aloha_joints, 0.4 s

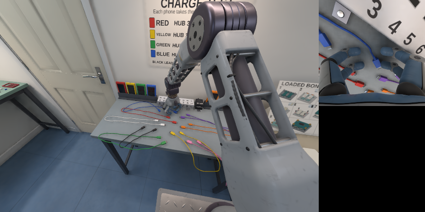R joints -20 48 94 -9 37 84, 849 190 851, 6 -8 -100, 54 -83 10, 40, tips 19 -30 131, 18 26 129, -18 28 129, -18 -26 129. Torso joints 438. Base. Head 9 42. Camera 282 203 1415, 73 11 -67, 15 -99 0
[-0.355, 0.832, 1.649, -0.154, 0.640, 1.470, 0.32, 0.019, -0.030, 0.131, 0.018, 0.026, 0.129, -0.018, 0.028, 0.129, -0.018, -0.026, 0.129, 0.438, 0.000, 0.000, 0.000, 0.151, 0.740]

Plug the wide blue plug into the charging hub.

[-0.359, 0.796, 1.651, -0.154, 0.677, 1.469, 0.36, 0.019, -0.030, 0.131, 0.018, 0.031, 0.131, -0.018, 0.031, 0.130, -0.018, -0.031, 0.130, 0.438, 0.000, 0.000, -0.001, 0.150, 0.740]
